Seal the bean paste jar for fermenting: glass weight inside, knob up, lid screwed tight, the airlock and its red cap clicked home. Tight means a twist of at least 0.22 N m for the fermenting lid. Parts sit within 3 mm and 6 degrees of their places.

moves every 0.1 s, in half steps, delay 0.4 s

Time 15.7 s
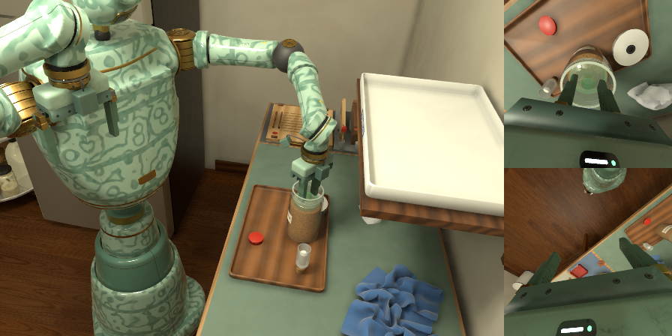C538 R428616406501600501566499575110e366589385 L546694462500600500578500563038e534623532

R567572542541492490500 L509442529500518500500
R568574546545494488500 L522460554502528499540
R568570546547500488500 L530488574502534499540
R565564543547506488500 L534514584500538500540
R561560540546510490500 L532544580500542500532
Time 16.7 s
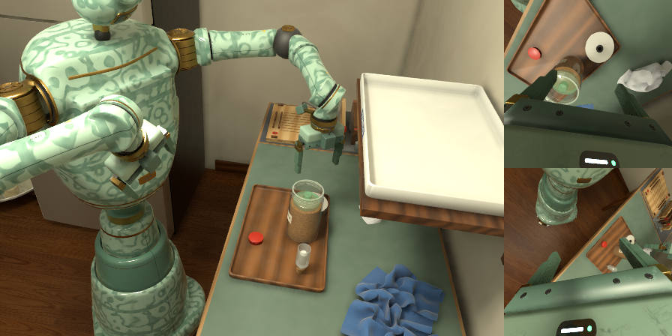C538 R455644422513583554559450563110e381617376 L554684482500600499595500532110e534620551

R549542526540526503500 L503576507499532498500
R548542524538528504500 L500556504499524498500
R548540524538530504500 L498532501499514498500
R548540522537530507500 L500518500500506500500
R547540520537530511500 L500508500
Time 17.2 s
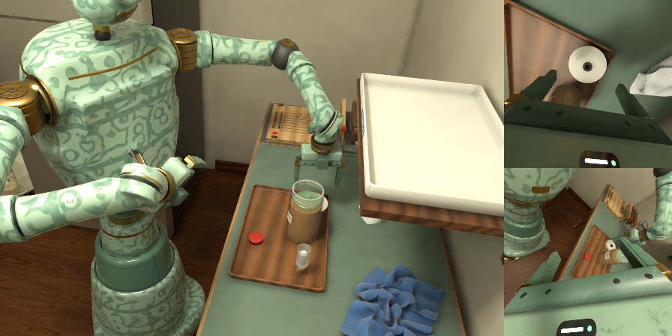C538 R470657430527556579566430527110e385635376 L557709491499600501600501493110e534632555

R548540517535530512500 L500504500
R545540516535532512500
R545538514534532514500e503548525
R545540514533532517500 L498498501
R545540514531532518500
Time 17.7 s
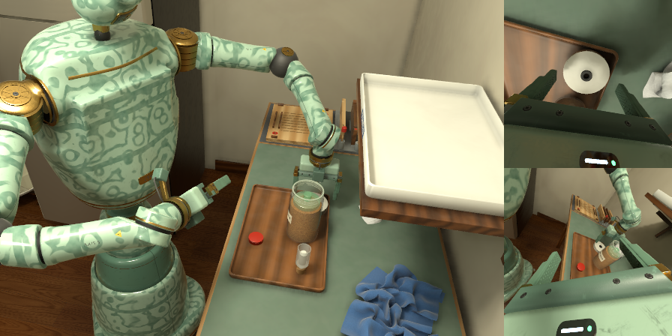C538 R483669436546529584572433484110e387652381 L557718491500600500598500481110e533637554

R542540513529532519500
R539536512527530519500
R530530510521522515500
R517518506513514510500
R510508503
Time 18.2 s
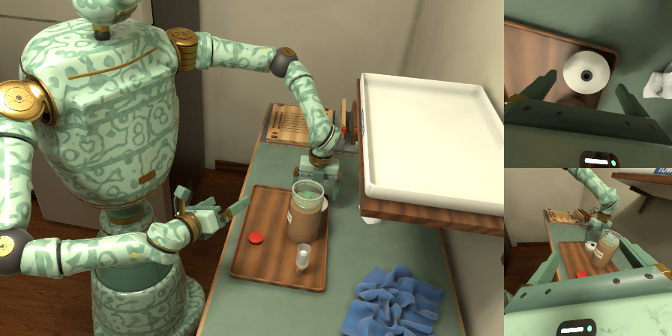C538 R495680440566512574570454446110e389666388 L557718491500600500598500481110e533637554

R503502501501504502500
hold
hold
L498500501500510500493
L498502501500520500500
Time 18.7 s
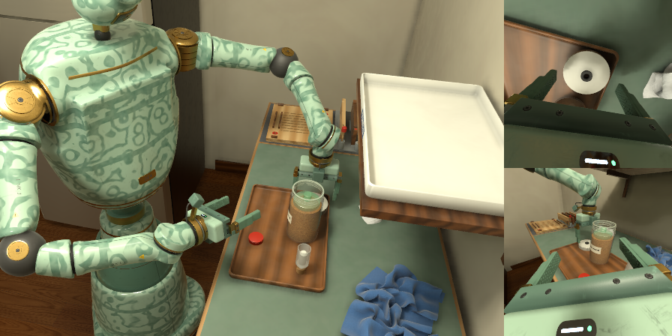C538 R502686442576509564563472428110e390672393 L557718491500600500598500481110e533637554

L497506499500534500500
L497508499499548498500
L495508498499556498500
L495508498500556500500
L495510498500556500500
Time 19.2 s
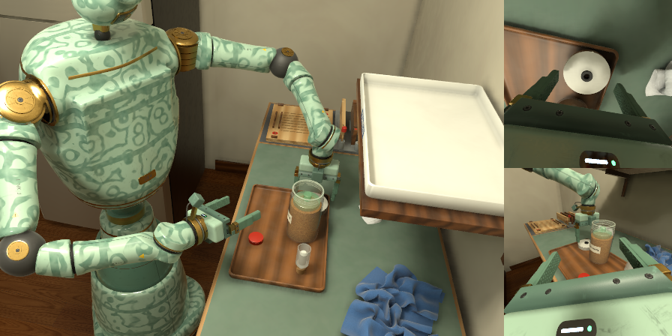C538 R502686442577510563563472427110e390672393 L557718491500600500597500474103e533637554

L496508500500554500500
L496506500499546498500
L497506499499534498500
L497504499500522500500
L499500498500512500500
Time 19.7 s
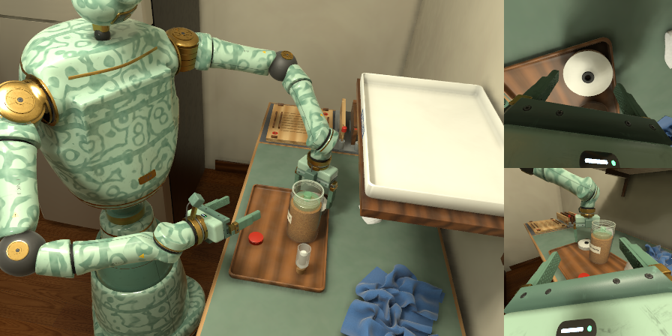C538 R502686442577510563563472427110e390672393 L556721491500600500573500431103e533640554

hold
L498500501500502500500
hold
hold
hold
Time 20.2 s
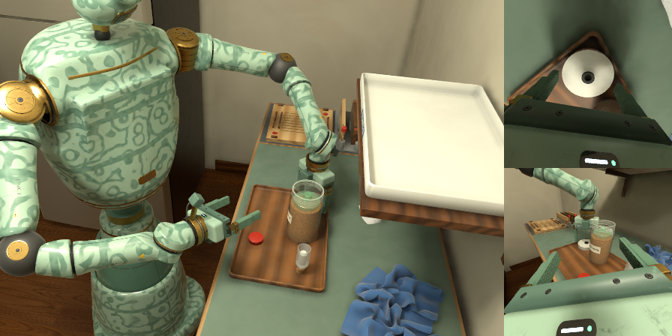C538 R502686442577510563563472427110e390672393 L556722490500600500550500413103e532641554

L499508503
L497518503
L497522503
L498518501
L500512500
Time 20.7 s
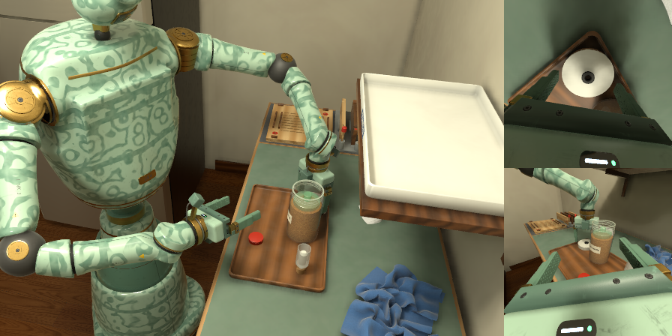C538 R502686442577510563563472427110e390672393 L556723490500600500549500413103e532642554

L500506500
Le503494497
hold
hold
hold
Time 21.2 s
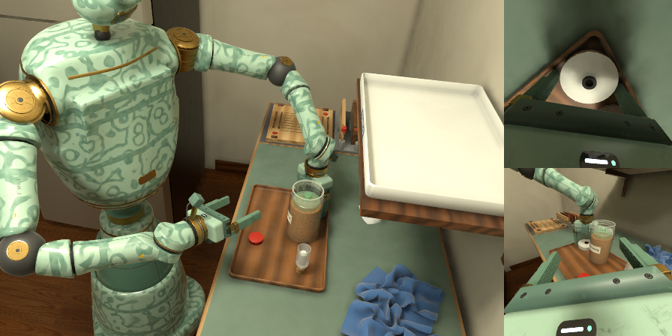C538 R502686442577510563563472427110e390672393 L555727491500600500549500413103e532644553

L498498501500500500482
hold
hold
hold
hold
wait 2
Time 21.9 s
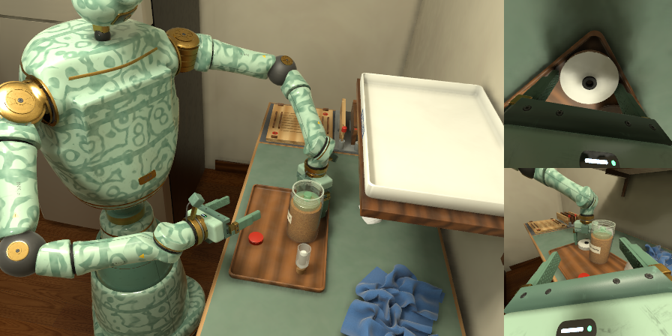C538 R502686442577510563563472427110e390672392 L555727491500600500549500413103e532643553

hold
R505504502503504503500 L501484502500494500500
R512512504509508505500 L501466502500486500500
R523524508515516511500 L499446503500470500500
R535534512520522518500 L497432503500454500500
R546544518522526522500 L497424503501446502500
R556548523522524522500 L496422501501444502500
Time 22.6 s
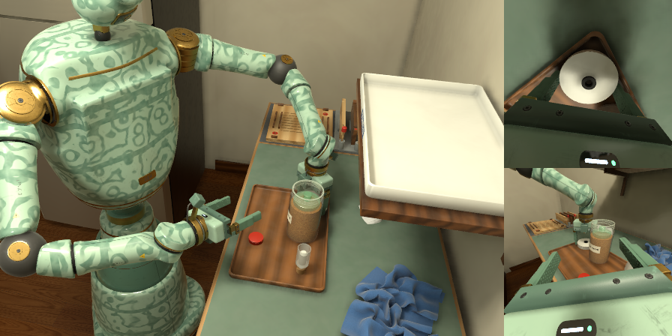C538 R503687442578510562562474426110e391672393 L555725491500600500552500414095e532642553

R566548530514518514500 L496422500501442502500
R570544534505510507500 L493422499500442500500
R558532533501504504500 L491422495500442500500
R543522526 L489420489501442502500
R527512513 L486424482501442502500
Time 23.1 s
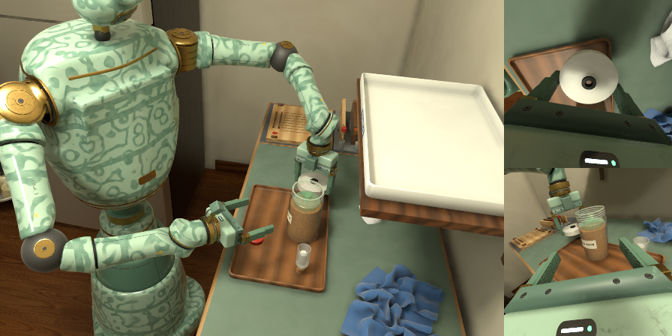C538 R515698447587513547548498412110e398677399 L555706491500600500584500446095e533634558

R516506507 L484426476500442500500e503454480
R508502503 L482432466500442500500e503452469
L483440453499442503500
L484458439499442503500
L487476430500442500500
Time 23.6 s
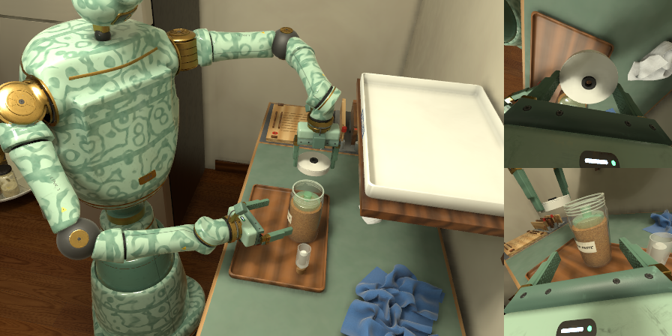C538 R528705453588514545546500411110e411682412 L552686488500600500600500498095e534623558

L494496425500442500500
L499508427498446501500
L501514439498454501500
L504514455499466498500
L502512473499480498500
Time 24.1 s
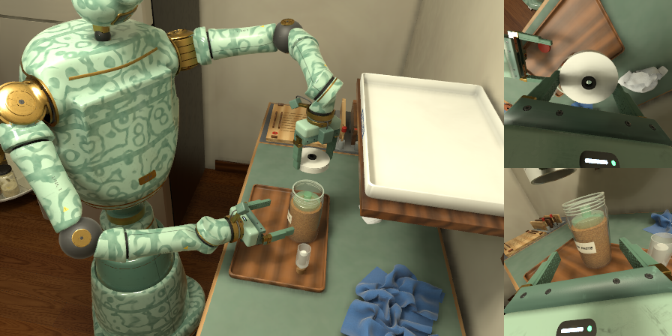C538 R529705453588514545545500411110e412682413 L549675473500600501587500550095e534613545

L501508487497490499500
L500506494498494501500
L500504500
hold
hold
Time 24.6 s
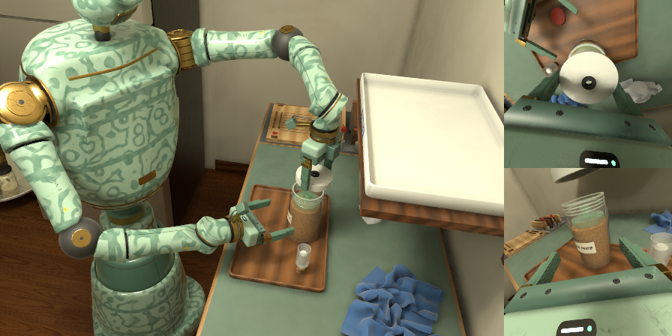C538 R529705453588514545545500411110e412682413 L549678461500600501566500575095e533613530

hold
R512502504 L491510506
R529504508 L484524509
R550506517 L487534510
R565508523 L491534506
R568510529 L497530503
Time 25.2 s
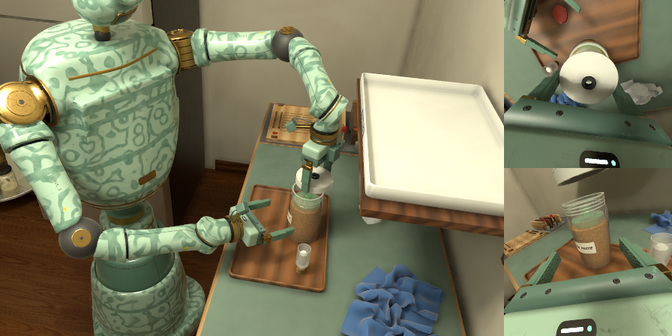C538 R528705453588514545546500411110e412682413 L550679460500600500565500576095e533613530

R560512532 L498522501
R543508526 L500514500
R526506517 L498506501
R511504506
R505500502
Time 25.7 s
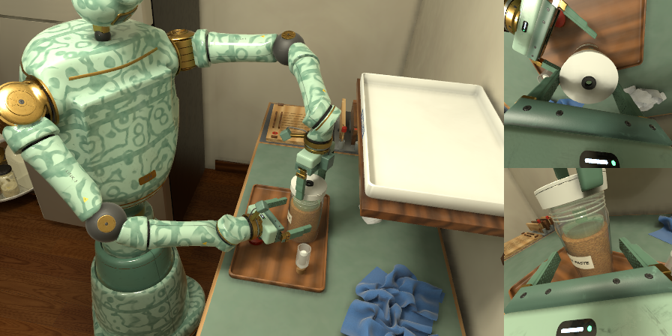C538 R542707458588513545546500411110e425680426 L547687462499600500565500576095e533617531

L500500500
R501498502
hold
R500500500500500500473
hold
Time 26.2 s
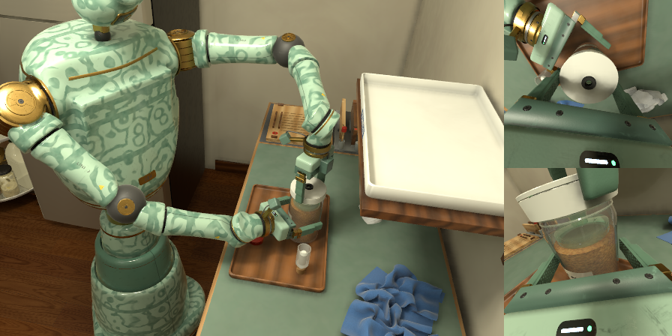C538 R549708461588514545546499411110e433677436 L547689462500600501565499576095e533618531

hold
hold
hold
hold
L500500500498514501500
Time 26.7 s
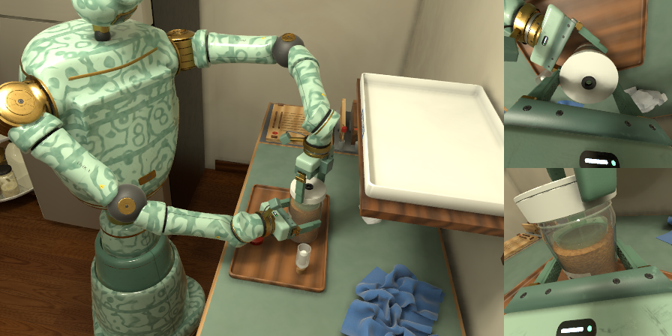C538 R550708461588514545545499411091e433677436 L547689462500600501565499576095e533618531

L497502499498540501500
L497502499497568499500
L497504499498592501500
L498504501500606500500
L496504501500610500500
L497502503500610500500
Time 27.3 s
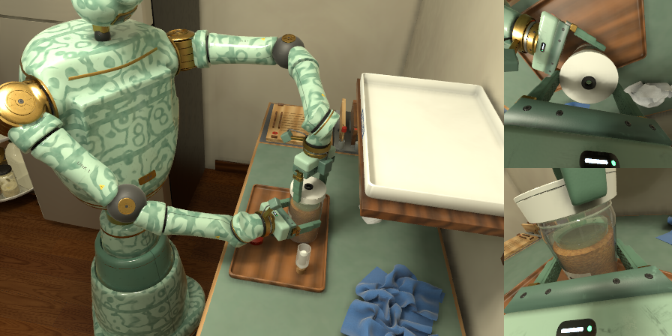C538 R550708461588513545545499411092e433677436 L547689462500600501579499562095e533619531

L497502503499610498500
L500502504499610498500
L500504504501610497500
L502504506501610497500
L502502506499610498500
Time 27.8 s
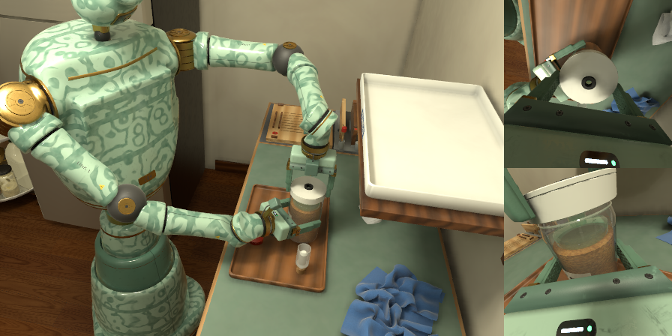C538 R550708461588514545545499411092e433677436 L545689461500600500595500469095e534625532

L504502505499608498500
L504502505499610496500
R498500505500498500500 L504502505499610496500
L506504504499610496500
L508504503499610496500
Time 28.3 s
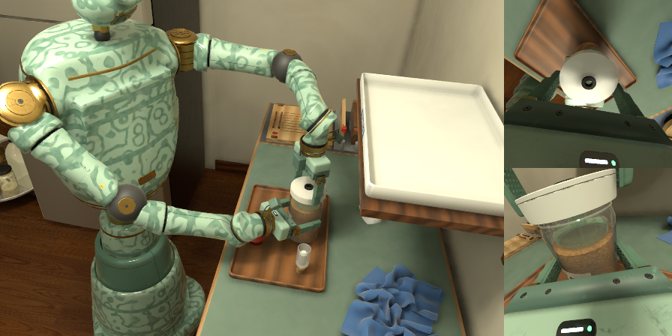C538 R550708461589514544545499411092e433677436 L544689462499600500524500403095e534631534

L508502503499610496500
L508502503499610496500
L509502501499608496500
L509502501499610496500
L508502499499610498500
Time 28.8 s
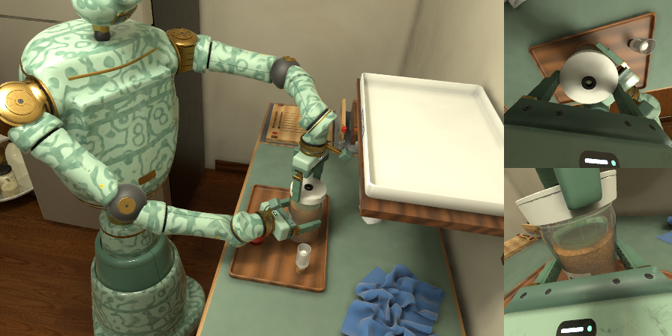C538 R550708461589514544545499411092e433677436 L545689464499600501429500429095e533637534

L508502499499584498500
L504502499497542499500
hold
hold
L500500500500500500500
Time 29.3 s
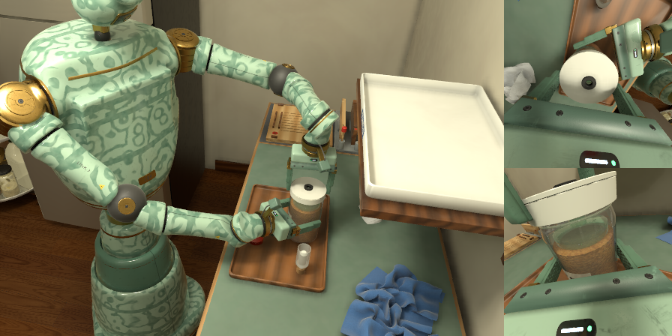C538 R550708461589514545545499411092e433677436 L546690464499600501402499521095e532642534

hold
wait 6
L500498500500500500515
hold
L498500501
L499500498499490498500
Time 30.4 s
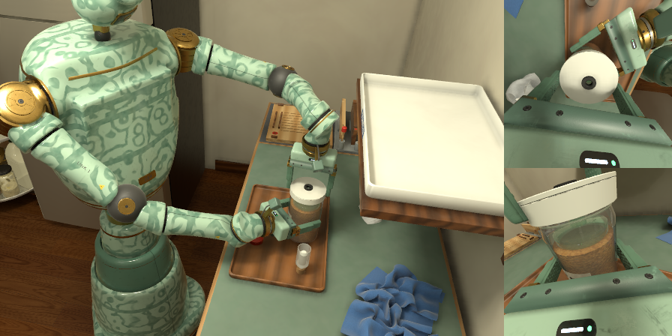C538 R550708461588514545545499411092e433677436 L546690464499600501405499531095e532643534

L500498494499476498500
L499498492497448499500
L499498496498416501500
L501498502500398500500
L499498503500392500500
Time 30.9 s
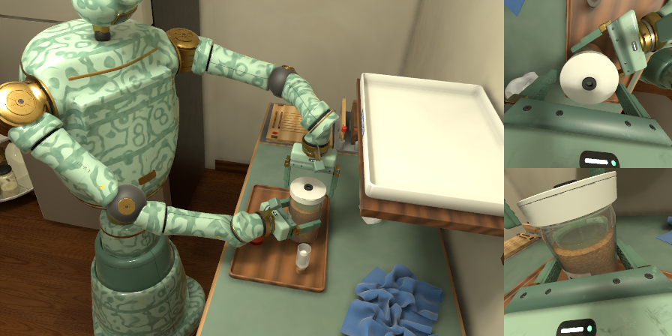C538 R550708461588514545545499411092e433677436 L546690463500600501403500525110e532643534

L498498501500390500500
L498498501498390501500
L500500500498390501500
L500498500500390500500
L499498503501392502500
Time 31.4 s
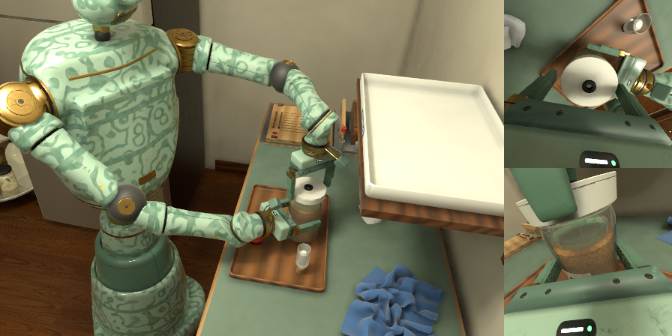C538 R550708461588514545545499411092e433677436 L546690463500600500417500445110e533639534

L498498501498392501500
L500498500498392501500
L500498500500392500500
L498498501501390502500
L498500501499392503500
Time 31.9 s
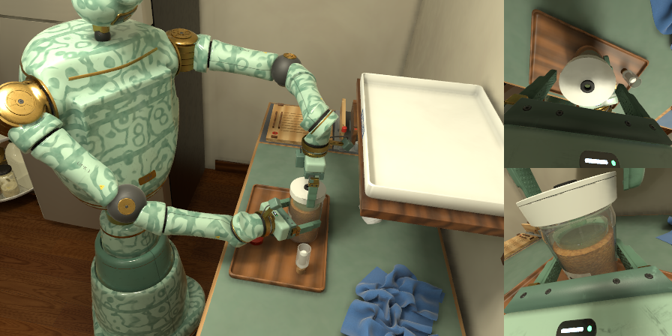C538 R550708461588514545545499411092e433677436 L546690463500600500504500400110e534634534

L501498502498390501500
L499498503500390500500
L498498501500390500500e500472496
L498500501500392500500
L500498500498420501500
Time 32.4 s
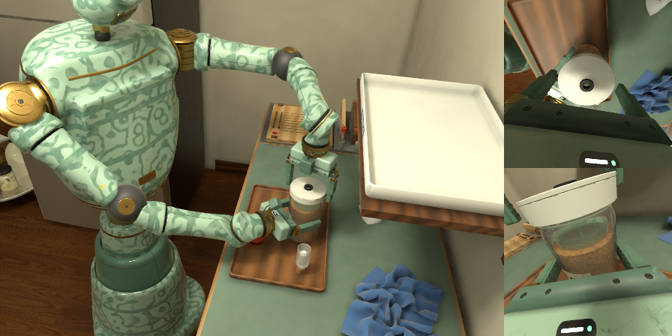C538 R550708461588514545545499411092e433677436 L546690463500600500587500450110e534629534

L500498500498464501500
hold
L499500503501500502475
hold
hold
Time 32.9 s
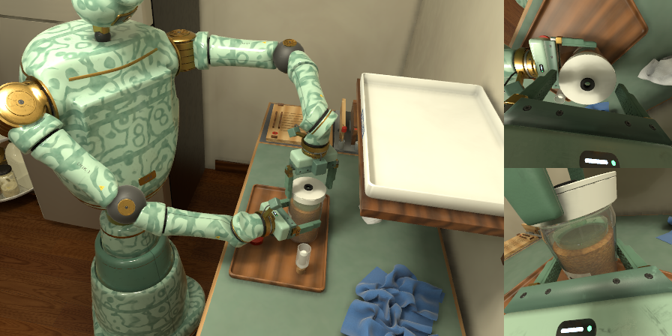C538 R550708461588514545545499411092e433677435 L546689462501600500594499535110e534623533

hold
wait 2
L501500502500506500500
L501500502501530497500
L501502502501556497500
L501502504500582500500
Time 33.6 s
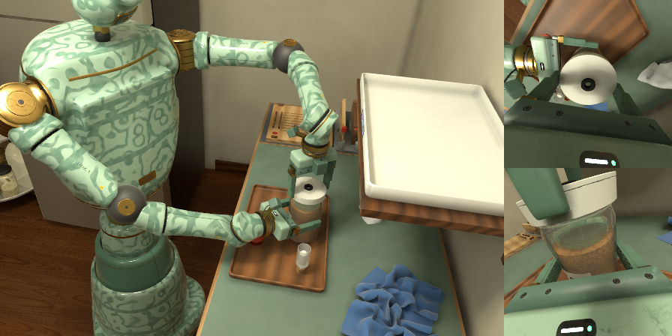C538 R550708461588514545545499411092e433677436 L546690463500600500593500536095e534623533

L503502503501600497500
L503502503501606497500
L503500503501606497500
L503500503501606497500
L505500502500606496500
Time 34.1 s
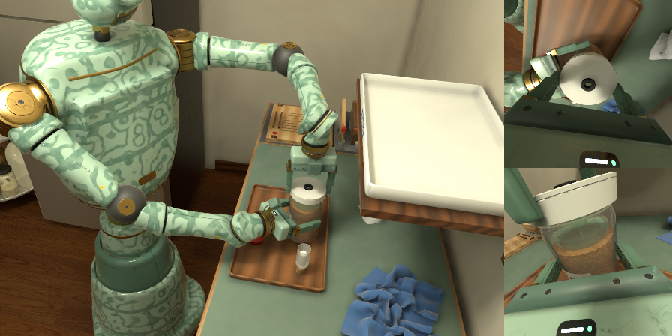C538 R550708461588514545545499411092e433677436 L546690462499600500599501489095e534626533

L505502502499606496500
L505500502499608496500
L507500501499608496500
L506500500499608496500
L506498500499608496500
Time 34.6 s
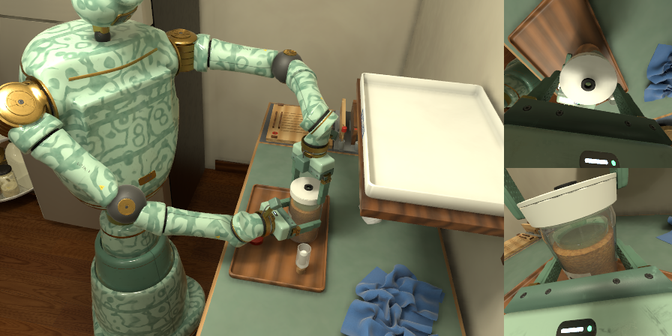C538 R550708461588514545545499411092e433677436 L545690463499600500546501411095e534631534

L504498500499606496500
L504500499499608496500
L504500499497602497500
L504500499497590497500
L504500499497574497500
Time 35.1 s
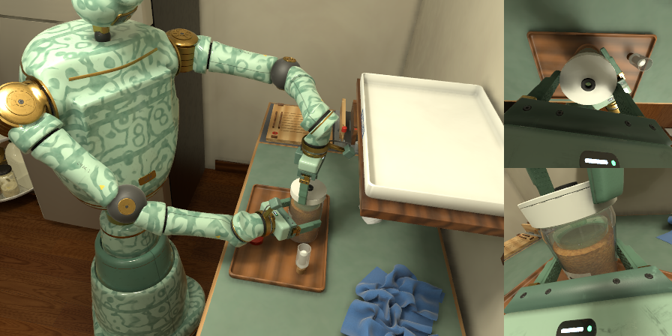C538 R550708461588514545545500411092e433677436 L545690463499600501450500413095e533637533

L504500499499556498500
L503500497499542498500
L503500497499530498500
L502500499497520499500
L502500499497512499500
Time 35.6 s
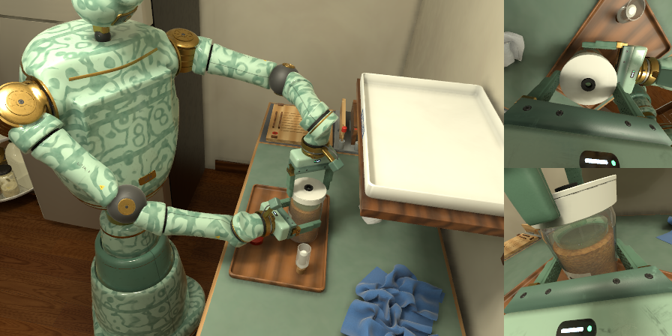C538 R550708461589514544545499411092e433677436 L546690463500600501403500476095e532641533

hold
L503500497499504498500
hold
R500500500500500500500 L500500500500500500500
hold
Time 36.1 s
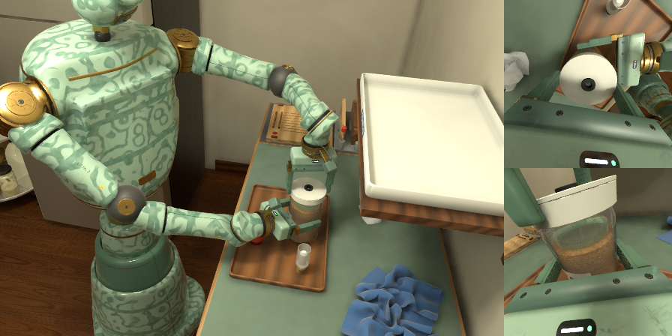C538 R550708461589514544544499410092e433677436 L546690463500600501400500495095e532643533

hold
hold
hold
hold
hold
hold
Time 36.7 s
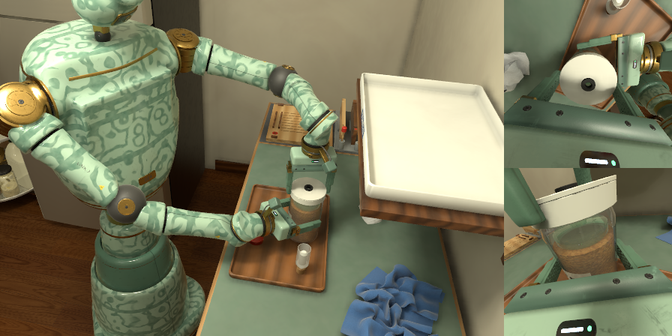C538 R550708461589514544544499410092e433677436 L546690463500600501400500495095e532643533

R500500500500500500518 L501498497500500500515
L503498497499502498500
hold
L498500501500500500500
L498498501
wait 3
R485496495500498500500 L498484501
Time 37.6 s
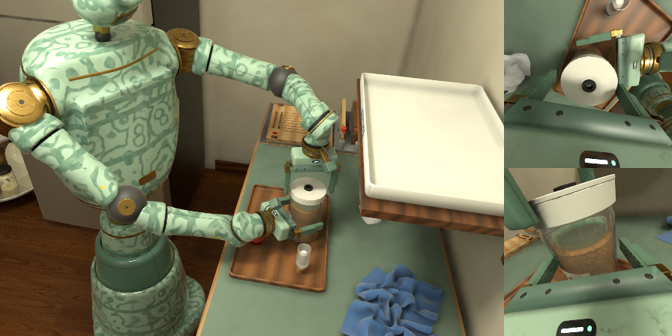C538 R550708461589514544544499410110e433677436 L546690463500600501400500495110e532643533

R469492487 L497468499
R447488470 L495460487500498500500
R427486458 L493462471500494500500
R416484447 L488478442498492501500
R419484438 L484496416500490500460
R430484427499498498500 L481516404500490500460
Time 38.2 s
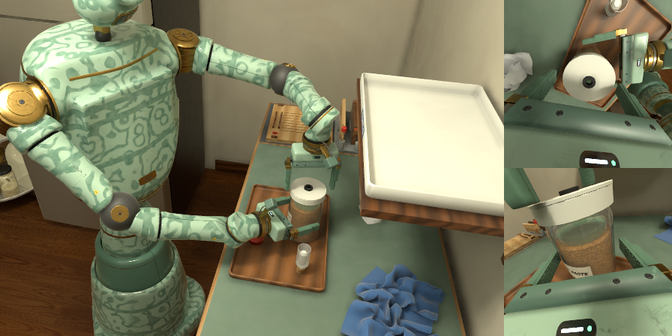C538 R546708459588514545545499411110e429679431 L546686462500600500400500495110e533641533

R439482419 L481534404500488500460
R449482411 L482554412498488501482
R458482407 L485566426497490499500
R468484403 L489566451499492498500
R473484401 L493556473499492498500
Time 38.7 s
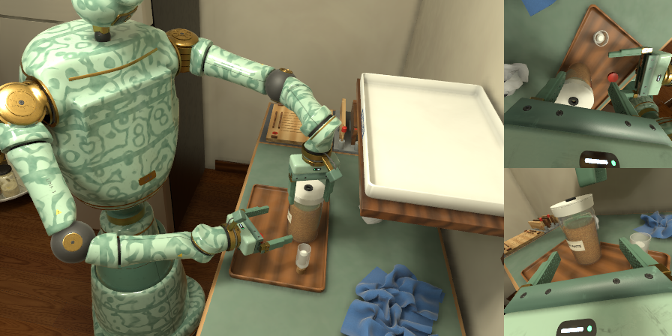C538 R525704443588514545545499411110e409681409 L543684443499600500401499487070e529637516

R481486404 L498538490
R486488411 L501522497497498499500
R492490432 L500512500
R496494458 L500506500
R498496479500500500500
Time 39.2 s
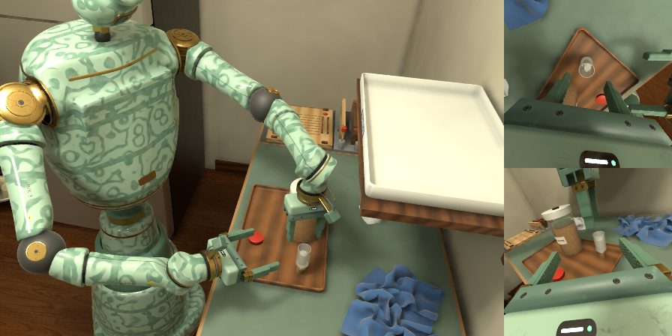C538 R515699417588514545545500411110e397677398 L540699429499600500402500478062e517643497

hold
hold
hold
hold
L502512499
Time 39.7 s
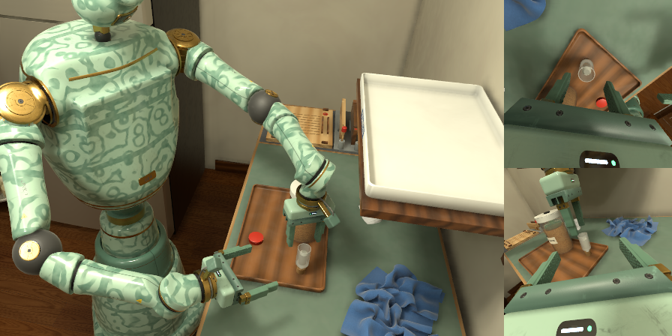C538 R513697404588513545546500411110e397674395 L540702428500600499403500478062e516644497

L506530498
L504550499
L500562500
L501556502502500499500
L500538500
L500520500
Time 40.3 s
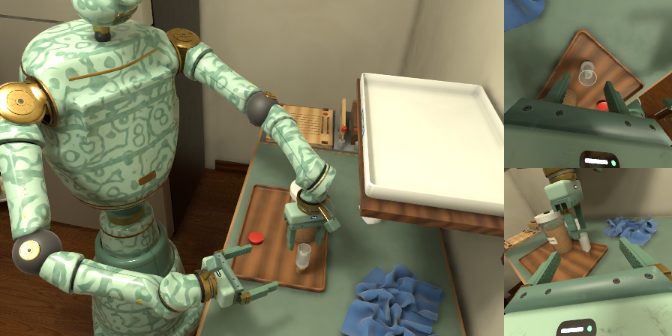C538 R513697404588514545546500411110e397674395 L541706428500600499403500478062e515645496

L498508501
hold
L500500500
hold
hold
